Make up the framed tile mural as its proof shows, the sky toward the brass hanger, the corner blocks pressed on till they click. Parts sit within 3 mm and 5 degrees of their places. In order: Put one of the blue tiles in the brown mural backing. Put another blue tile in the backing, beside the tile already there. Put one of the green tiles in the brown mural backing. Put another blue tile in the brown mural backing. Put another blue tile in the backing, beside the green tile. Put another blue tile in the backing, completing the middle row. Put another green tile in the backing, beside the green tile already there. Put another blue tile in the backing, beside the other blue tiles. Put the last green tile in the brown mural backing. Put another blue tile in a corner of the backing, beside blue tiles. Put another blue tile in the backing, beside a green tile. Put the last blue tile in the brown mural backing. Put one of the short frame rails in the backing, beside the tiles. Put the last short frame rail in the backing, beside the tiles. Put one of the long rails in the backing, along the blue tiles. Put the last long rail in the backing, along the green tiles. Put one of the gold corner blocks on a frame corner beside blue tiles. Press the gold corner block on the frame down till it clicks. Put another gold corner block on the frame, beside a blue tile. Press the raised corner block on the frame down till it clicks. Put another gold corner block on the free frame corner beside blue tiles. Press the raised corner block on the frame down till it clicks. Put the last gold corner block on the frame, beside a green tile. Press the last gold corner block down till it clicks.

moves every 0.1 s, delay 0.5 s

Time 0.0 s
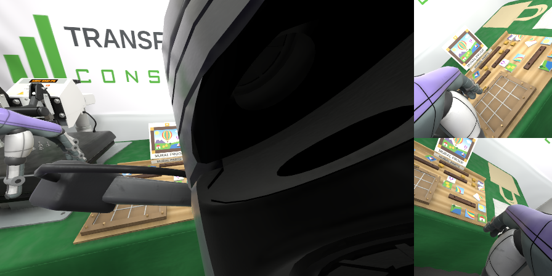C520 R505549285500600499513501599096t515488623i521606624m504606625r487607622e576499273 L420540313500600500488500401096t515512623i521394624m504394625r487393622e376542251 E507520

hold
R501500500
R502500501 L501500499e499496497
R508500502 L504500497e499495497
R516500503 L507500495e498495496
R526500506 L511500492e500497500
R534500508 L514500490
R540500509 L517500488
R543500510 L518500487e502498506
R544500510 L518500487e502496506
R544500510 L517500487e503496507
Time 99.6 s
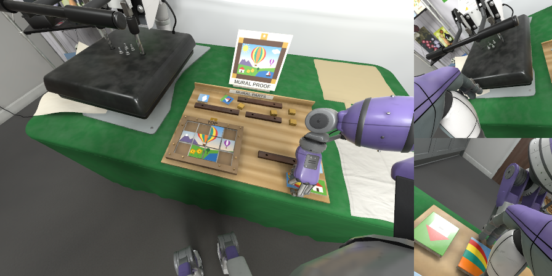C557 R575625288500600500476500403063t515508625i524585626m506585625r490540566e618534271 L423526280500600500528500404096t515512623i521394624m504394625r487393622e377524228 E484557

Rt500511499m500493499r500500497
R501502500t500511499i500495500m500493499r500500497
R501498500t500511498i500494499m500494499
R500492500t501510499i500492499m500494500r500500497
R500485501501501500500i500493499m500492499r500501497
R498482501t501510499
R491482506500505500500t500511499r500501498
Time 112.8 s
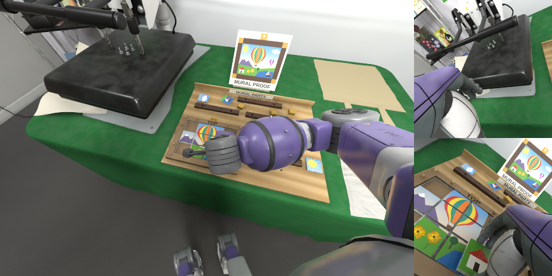C557 R504615312501600500524500597048t516513624i524575626m506576625r490543556e572568301 L423527280500600500528500404096t515512623i521394624m504394625r487393622e377524228 E484557

R474501508
R482503506
R491504503
R496505502
R499507501
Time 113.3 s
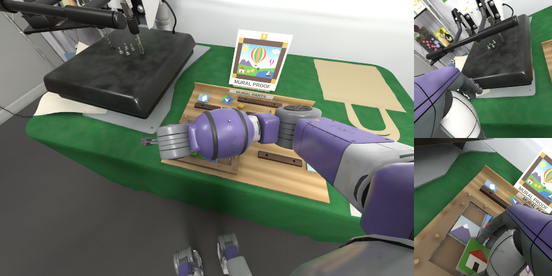C557 R481615319500600499524501597047t516513625i524575626m506576625r490543556e549569304 L423527280500600500528500404096t515512623i521394624m504394625r487393622e377524228 E484557

R500506500
R500505499t500513498
R500504500
hold
hold
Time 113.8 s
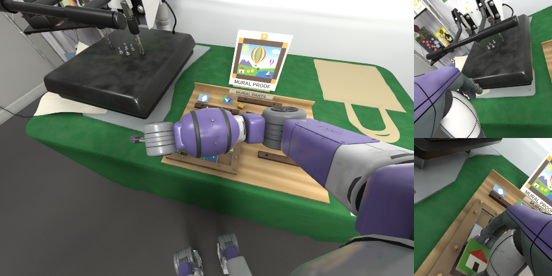C557 R475618320500600500524500597047t516513625i524575626m506576625r490543556e544570304 L423527280500600500528500404096t515512623i521394624m504394625r487393622e377524228 E484557

hold
R500500499500501500500
R500501498500502500500
R499502499500502500500
R500502500
R500501500
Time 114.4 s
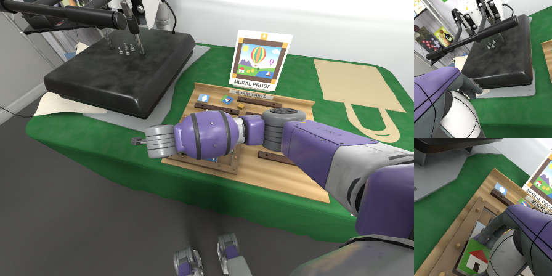C557 R475619320500600500524500597048t515513624i524575626m506577625r490543556e544571303 L423527280500600500528500404096t515512623i521394624m504394625r487393622e377524228 E484557

Rt502514499
hold
hold
Rt501507499i499495499m500499500
R500499500t500500499i500499500m500499500
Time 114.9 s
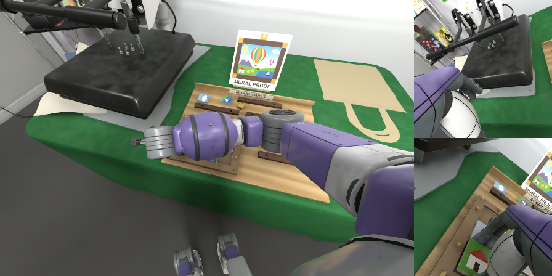C557 R475620320500600500527500596048t515513624i524575626m506577625r490543556e544572303 L423527280500600500528500404096t515512623i521394624m504394625r487393622e377524228 E484557

Rt500499500i500501500m500501500
R500498500t500499500i500502500m500502500
R500497500t500499500i500502500m500503500
R500495500t500496500i500507500m500506500r500499502
R502494500i500509500m500507500r500499505
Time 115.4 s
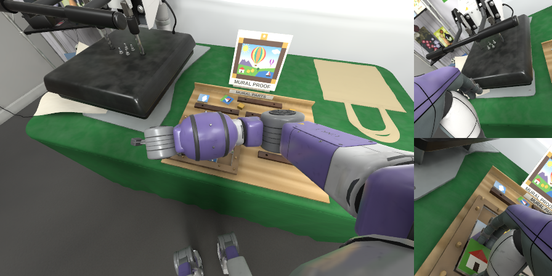C557 R475620320500600500526500596049t515512624i524576626m506577625r490543556e544572303 L423527280500600500528500404096t515512623i521394624m504394625r487393622e377524228 E484557

R505493499r500498508
R514493498i500503500e512496504
R525494497r500499505e523495503
R539496495e538496500
R551497493e550495496
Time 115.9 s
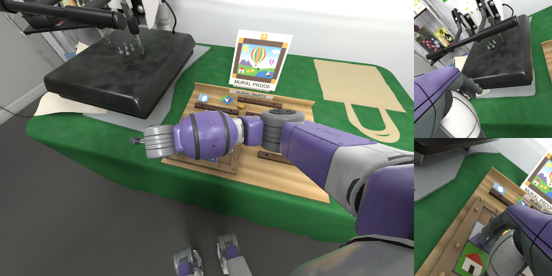C557 R475618320500600500526500596059t515509624i524582626m506583625r490542558e544571303 L423527280500600500528500404096t515512623i521394624m504394625r487393622e377524228 E484557

R562500491e561493491
R568500491e569487486
R570500492e570481480
R569500494e569474474
R570500497500499499500e569466468
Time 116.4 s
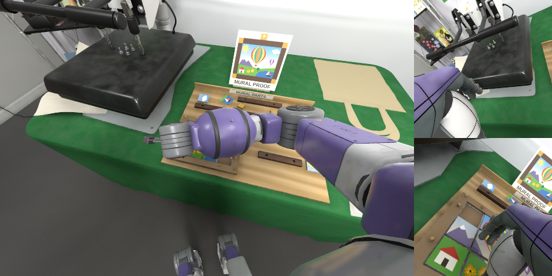C557 R491615318499600500526500596063t515508624i524585626m506585625r490540565e559569304 L423527280500600500528500404096t515512623i521394624m504394625r487393622e377524228 E484557

R571501501e566458462
R573501504e561450455
R575500503
R578499495
R579500486
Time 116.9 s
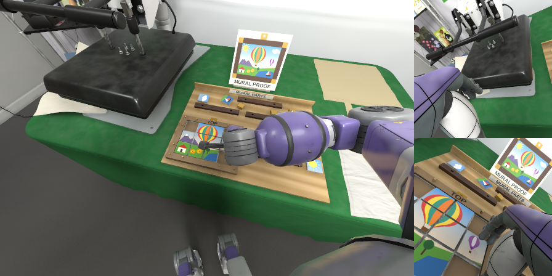C557 R526615314500600500526500597063t515508624i524585626m506585625r490540566e595558292 L423526280500600500528500404096t515512623i521394624m504394625r487393622e377524228 E484557

R574500479500500500500
R568500476
R557500479e504458462
R547502485499500500500e501472471
R535504492
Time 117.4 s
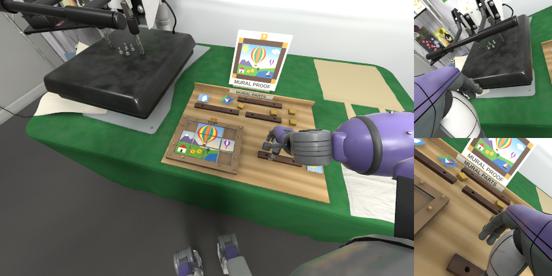C557 R565615313500600500525500597063t515508624i524585626m506585625r490540566e620529266 L423527280500600500528500404096t515512623i521394624m504394625r487393622e377524228 E484557

R525506496
R513507499
R505507499
R501506500
R500505500
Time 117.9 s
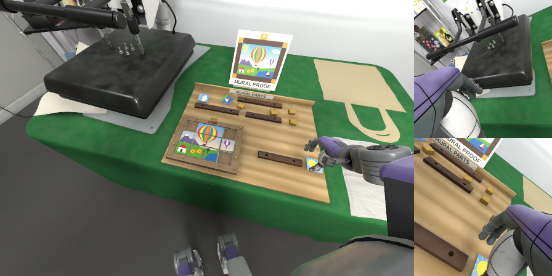C557 R593616304500600499525501597063t515508624i524585626m506585625r490540566e623510248 L423526280500600500528500404096t515512623i521394624m504394625r487393622e377524228 E484557

R500503500
hold
hold
R500505500500499500500
R500511500
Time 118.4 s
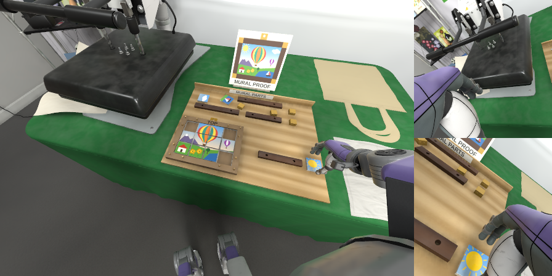C557 R597619303500600499525501597063t515508624i524585626m506585625r490540566e623511248 L423526280500600500528500404096t515512623i521394624m504394625r487393622e377524228 E484557

R500513501
R500511500
R500508500
R500505500
R499503500
hold
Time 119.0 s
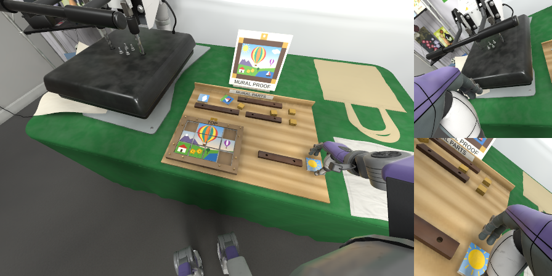C557 R597622303500600499524501597063t515508624i524585626m506585625r490540566e623513250 L423526280500600500528500404096t515512623i521394624m504394625r487393622e377524228 E484557

hold
Rt500506500i500495500m500495501
Ri500491500m500490501
Rm500495500
Rt500505500i500495500m500495500
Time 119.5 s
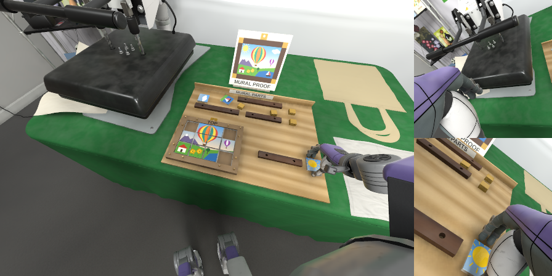C557 R597625304500600500524500597063t515508624i524585626m506585625r490540566e624515252 L423526280500600500528500404096t515512623i521394624m504394625r487393622e377524228 E484557

Rt500504500i500498500m500494500
Rt500499500i500499500m500495500
Rt500502500i500497500m500499500
Rt501507499i500495499m500497499r500500499
Rt501512499i500493499m500495499r500500497
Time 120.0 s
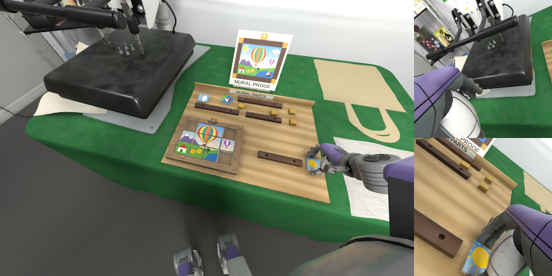C557 R597625304500600500524500597052t515512624i523578626m506581625r490540566e624515251 L423526280500600500528500404096t515512623i521394624m504394625r487393622e377524228 E484557

Rt501512499
R500500499t501512499i499490499m500494499r500500497
R500495499r500500497
R500488499m500494499
R499483500t501513498r500500497
R497482501
R492484503r500501497
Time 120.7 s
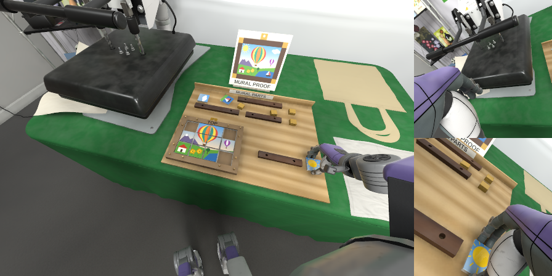C557 R597625304500600500524500597048t515515624i524578625m506578625r490540563e624515251 L423526280500600500528500404096t515512623i521394624m504394625r487393622e377524228 E484557

R482487507
R470492512
R456496517r500501499
R445499521
R437500525
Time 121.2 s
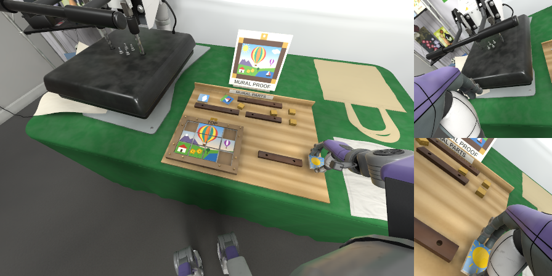C557 R596617304500600499524501597047t515515624i523577626m506577625r490541558e623510248 L423526280500600500528500404096t515512623i521394624m504394625r487393622e377524228 E484557

R434500526r499501499
R432499526
R432499526501500500500e467553552
R432500526e457547553
R432500526
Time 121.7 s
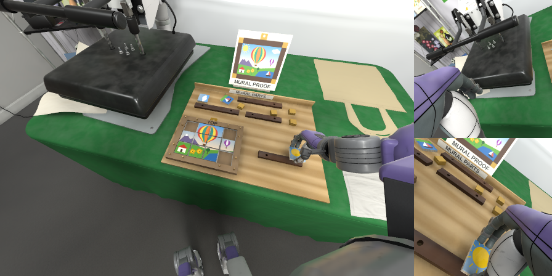C557 R572615313500600499524501597047t515515624i523577626m506577625r490542557e622524261 L423526280500600500528500404096t515512623i521394624m504394625r487393622e377524228 E484557

R431500526
R432500526
R431499526e436523536
R432499526e435515531
R432499525e434511525
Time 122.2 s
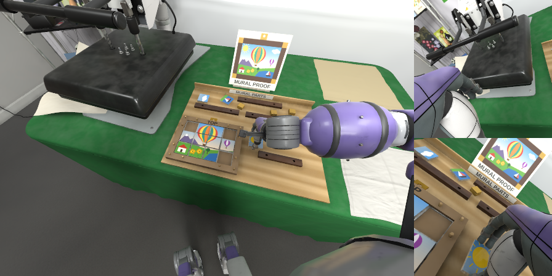C557 R537615327500600500524500597047t515515624i523577626m506577625r489543556e603550288 L423527280500600500528500404096t515512623i521394624m504394625r487393622e377524228 E484557

R437500523e438507518
R445500520e445503512
R457501516
R470502512
R482505508
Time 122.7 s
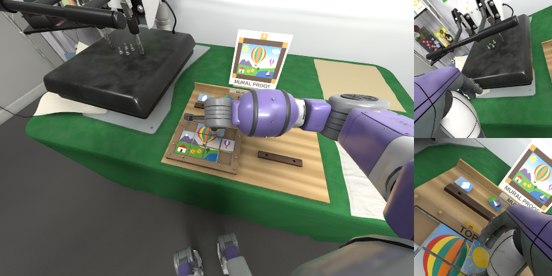C557 R502615340500600499524501597047t515515624i523577626m506577625r489543556e570561305 L423526280500600500528500404096t515512623i521394624m504394625r487393622e377524228 E484557

R492506504
R497507501
R500506500
R500505500
R500504500
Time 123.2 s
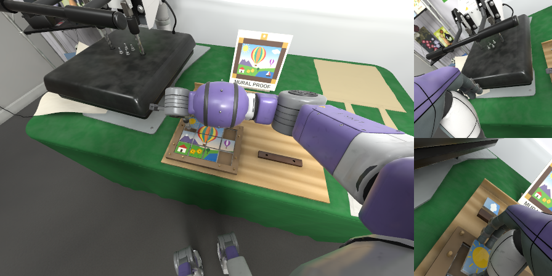C557 R481616348500600499524501597047t515515624i523577626m506577625r489543556e549562309 L423527280500600500528500404096t515512623i521394624m504394625r487393622e377524228 E484557

hold
hold
hold
R501500499
R500501498
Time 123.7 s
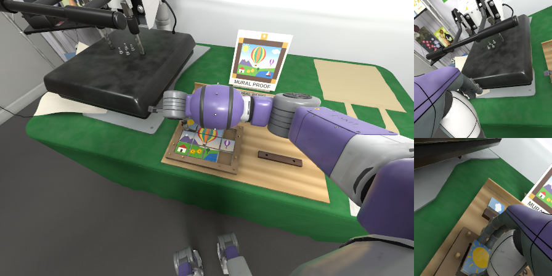C557 R480619348500600500524500597047t515515624i523577626m506577625r489543556e548564308 L423527280500600500528500404096t515512623i521394624m504394625r487393622e377524228 E484557

R500502498
R500502499
hold
R500501500
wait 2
Rt500510499i500494499m500497499
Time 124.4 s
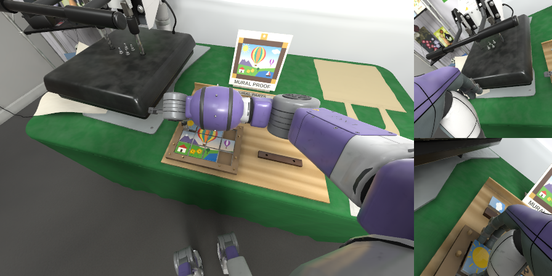C557 R480620347500600500524500597047t515515624i523577626m506577625r489543556e548564308 L423527280500600500528500404096t515512623i521394624m504394625r487393622e377524228 E484557

R500499500t500503500i500498500m500499500
R500498500t500499500i500501500m500501500
R500498500t500499500i500501500m500501500
R500497500t500498500i500502500m500502500
R501495501500499500500t500496500i500505500m500504500r500499502
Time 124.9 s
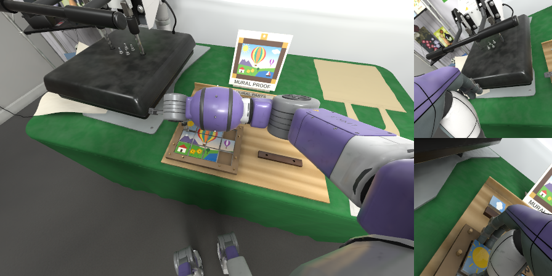C557 R480620347500600500524500597047t515515624i524577626m506577625r489543556e548564308 L423527280500600500528500404096t515512623i521394624m504394625r487393622e377524228 E484557

R505493505500496500500t500495500i500508500m500507500r500499505
R512493512500491500500
R526493526500481500500r501499505e538483505
R540494540500471500500i500501500r501499505
R551496549499463500500r501499505
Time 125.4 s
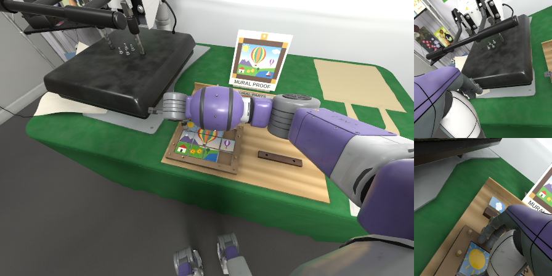C557 R480619347500600500524500597053t515512624i524579626m506580625r489543556e549564308 L423527280500600500528500404096t515512623i521394624m504394625r487393622e377524228 E484557

R550498549499462500500r500499503
R546499545500466500500e533475497
R538500537500471501500e517479501
R534500534500475501500e507486502
R533502534501476500500
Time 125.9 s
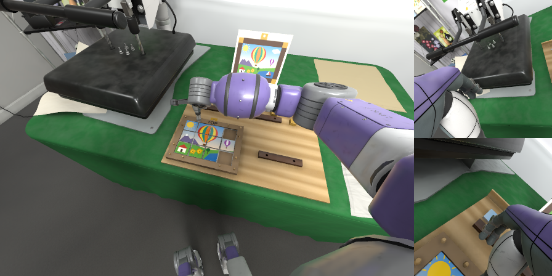C557 R495616362500600499485501599063t515508624i524586626m506585625r490541564e568555309 L423526280500600500528500404096t515512623i521394624m504394625r487393622e377524228 E484557

R530503531501478500500
R527504528501479500500
R519505519500484500500
R510506510500491500500
R504507504501496500500
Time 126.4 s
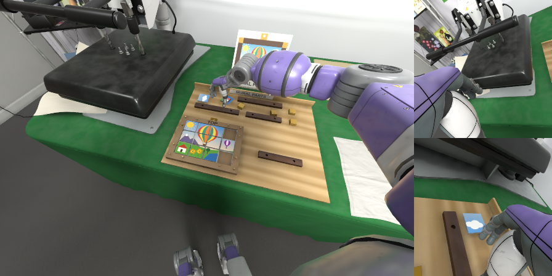C557 R516616382501600499438501578063t515508624i524586626m506585625r490540566e576547309 L423526280500600500528500404096t515512623i521394624m504394625r487393622e377524228 E484557

R502506501
hold
R500501501
hold
R500500500
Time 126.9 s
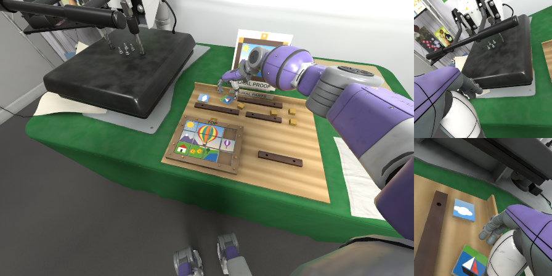C557 R524618391500600499421500562063t515508624i524586626m506585625r490540566e567551311 L423526280500600500528500404096t515512623i521394624m504394625r487393622e377524228 E484557

hold
hold
R500506500
R500511500
R500513500
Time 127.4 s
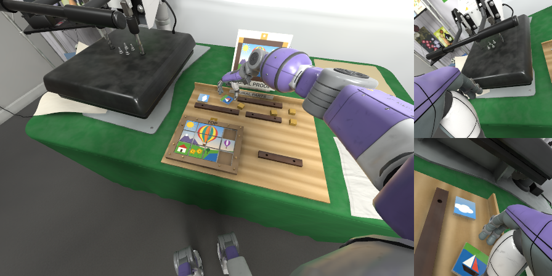C557 R524619391500600500421500562063t515508624i524586626m506585625r490540566e567551311 L423526280500600500528500404096t515512623i521394624m504394625r487393622e377524228 E484557

R500511500
R499509500
R500505500
R500502500
hold
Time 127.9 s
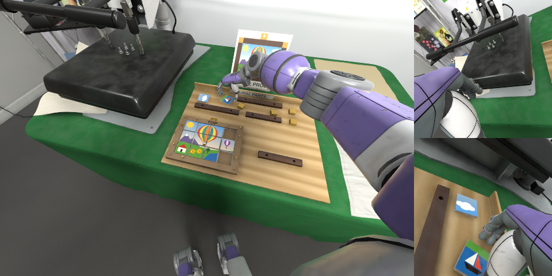C557 R524622391500600500421500562063t515508624i524586626m506585625r490540566e565553311 L423526280500600500528500404096t515512623i521394624m504394625r487393622e377524228 E484557

hold
R500502500
R500503500
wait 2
Rt500503500i500497500m500497501
Rt500509500i500492500m500495500
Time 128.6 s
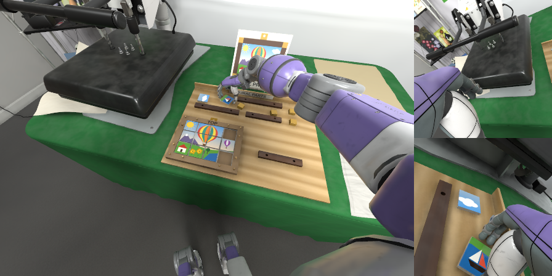C557 R524625391500600500421500562063t515508624i524586626m506585625r490540566e563554311 L423526280500600500528500404096t515512623i521394624m504394625r487393622e377524228 E484557

Rt500510500i500490500
Rt500505500i500495500m500495500
Rt500504500i500495500m500495500
Rt500504500m500495500
hold
Rt500505500
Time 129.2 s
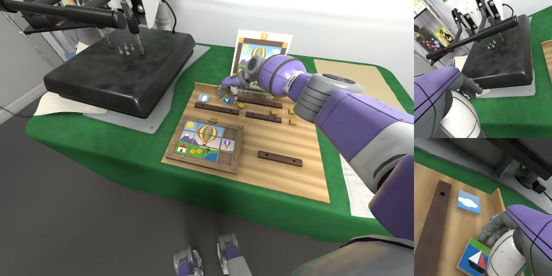C557 R524625391500600500421500562056t515511624i524581626m506582625r490540566e563554311 L423526280500600500528500404096t515512623i521394624m504394625r487393622e377524228 E484557

Rt501503500i499498500m500499500
Rt501507499i499496499m500497499r500500499
Rt501512499i499494499m500495499r500500497
Rt501512499i499493499
R500502500t501513499m500494499r500500497
R500498500m500493499r500500497
R500492500t500513499i500495500
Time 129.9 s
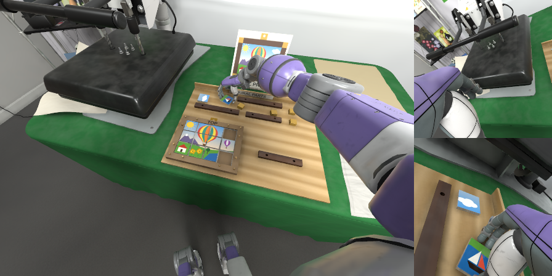C557 R524625391500600500421500562052t515512625i524580626m506577625r490540566e563554311 L423526280500600500528500404096t515512623i521394624m504394625r487393622e377524228 E484557

R500485500r500500497
R499481497500501500500
R499481488500505500500r500501497e530486495
R498484477500510500500e542483490
R498490464499515500500
